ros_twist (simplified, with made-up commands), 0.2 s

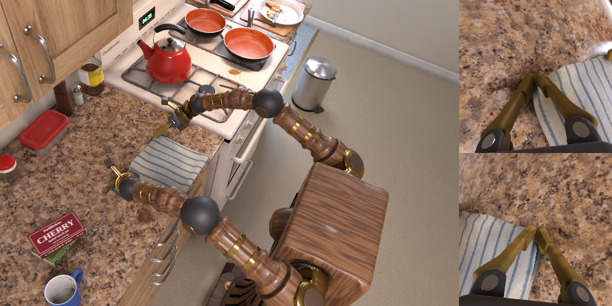R 697 -194 24, 55 40 -73, 7 -89 -44, 0. L 700 44 24, 55 -46 -70, -15 -88 46, 1. Camera 210 629 1128, 15 -62 -77, -90 -41 16

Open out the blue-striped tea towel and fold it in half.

right_twist: {linear: {x: -0.001, y: -0.002, z: 0.000}, angular: {x: 0.01, y: -0.01, z: 0.01}}
right_gripper: {position: 0.010}
left_twist: {linear: {x: 0.000, y: 0.002, z: 0.002}, angular: {x: -0.03, y: -0.01, z: -0.02}}
left_gripper: {position: 0.011}
